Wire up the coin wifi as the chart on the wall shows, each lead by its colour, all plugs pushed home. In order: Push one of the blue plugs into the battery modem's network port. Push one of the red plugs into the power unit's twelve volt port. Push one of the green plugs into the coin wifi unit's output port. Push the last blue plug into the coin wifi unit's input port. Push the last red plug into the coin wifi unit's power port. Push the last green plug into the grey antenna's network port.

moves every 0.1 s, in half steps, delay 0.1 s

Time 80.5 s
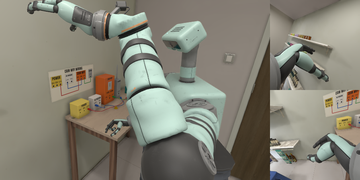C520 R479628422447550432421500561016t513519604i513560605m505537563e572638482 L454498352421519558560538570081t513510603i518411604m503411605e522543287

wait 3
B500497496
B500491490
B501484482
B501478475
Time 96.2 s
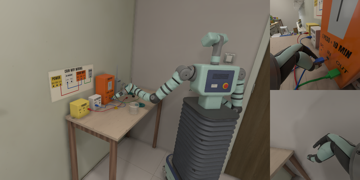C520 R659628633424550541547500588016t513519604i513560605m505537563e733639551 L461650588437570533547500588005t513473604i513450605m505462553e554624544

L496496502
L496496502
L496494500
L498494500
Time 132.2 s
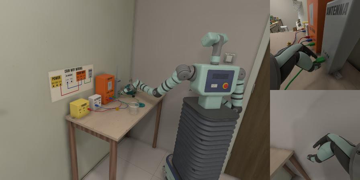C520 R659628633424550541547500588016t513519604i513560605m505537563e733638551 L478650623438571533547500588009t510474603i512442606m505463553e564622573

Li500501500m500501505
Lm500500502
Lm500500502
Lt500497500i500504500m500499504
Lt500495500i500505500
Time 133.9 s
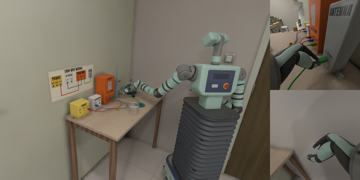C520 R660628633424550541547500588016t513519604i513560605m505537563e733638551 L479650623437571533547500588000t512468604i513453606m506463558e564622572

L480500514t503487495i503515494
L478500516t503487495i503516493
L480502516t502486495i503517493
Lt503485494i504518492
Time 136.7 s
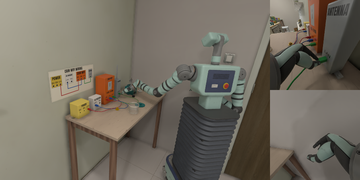C520 R659628633424550541547500588016t513519604i513560605m505537563e733638551 L478650623437571532546501589000t512467603i513453605m506463557e564621574

L496500502t500515501i499487500
L496498502t501514501i500486500
Lt501506500i500488500m499500501
Lt500501500i500492501
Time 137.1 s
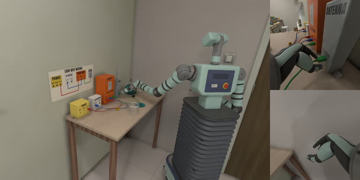C520 R659628633424550541547500588016t513519604i513560605m505537563e733638551 L478650624438571532546501589018t513481604i513441605m506462560e564621574

Li500500501m500501502
Li500503500
Li500504500
L504496498
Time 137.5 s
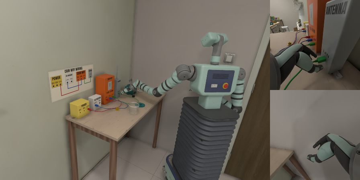C520 R659628633424550541547500588016t513519604i513560605m505537563e733638551 L477650624438571532546500589018t513482604i513438605m505463562e563621574

L504496498
Li500501500
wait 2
L510484494
L522472488
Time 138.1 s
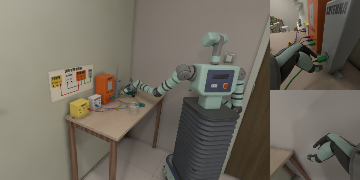C520 R659628633424550541547500588016t513519604i513560605m505537563e733638551 L478650624438571532546500589017t513481604i513440605m506463562e564621574

L540458478500502500500
L554448470500504500500
L564444464502512502500
L570448458502520504500e542542440
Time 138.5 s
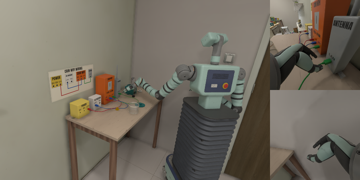C520 R659628633424550541547500588016t513519604i513560605m505537563e733638551 L486642620439571534548500588017t513481604i513440605m506463562e570627570

L572452456504524506500e540540428
L572454456504528506500e540534426
L574458454504530504500e538528422
L576462456504530504500
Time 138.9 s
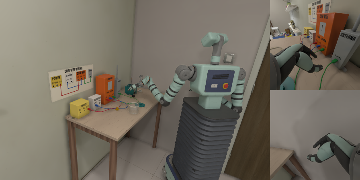C520 R659628633424550541547500588016t513519604i513560605m505537563e733639551 L501632611443568547563500578017t513481604i513440605m506463562e580636555

L572464458504528504500e530514422
L566468460504524504500e512504420
L550478470502516502500e496498434
L532488482500508500500e488496456
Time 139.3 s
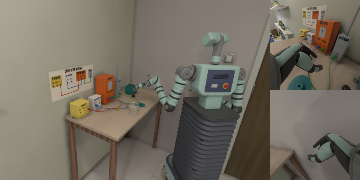C520 R659628633424550541547500588016t513519604i513560605m505537563e733638551 L517624602452565560578500563017t513481604i513440605m506463562e586639537

L516494492500504500500
hold
hold
hold
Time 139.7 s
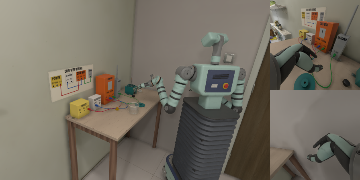C520 R659628633424550541547500588016t513519604i513560605m505537563e733638551 L522623600454564562580500560017t513481604i513440605m506463562e585638531

hold
hold
L500498500
L498498500
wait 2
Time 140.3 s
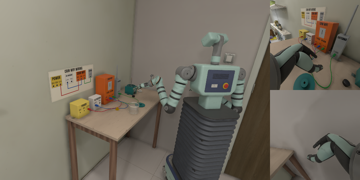C520 R659628633424550541547500588016t513519604i513560605m505537563e733638551 L521623600455564562580500560017t513481604i513440605m506463562e584638531

hold
hold
hold
hold
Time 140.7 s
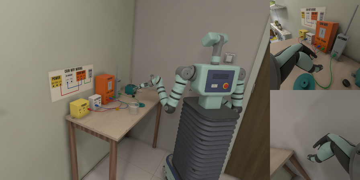C520 R659628633424550541547500588016t513519604i513560605m505537563e733638551 L521623600454564562580500560017t513481604i513440605m506463562e584638531

hold
hold
hold
hold
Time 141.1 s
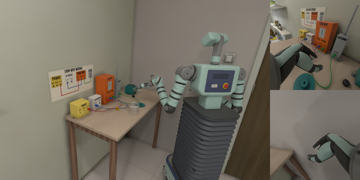C520 R659628633424550541547500588016t513519604i513560605m505537563e733638551 L521623600455564562580500560017t513481604i513440605m506463562e584638531

done
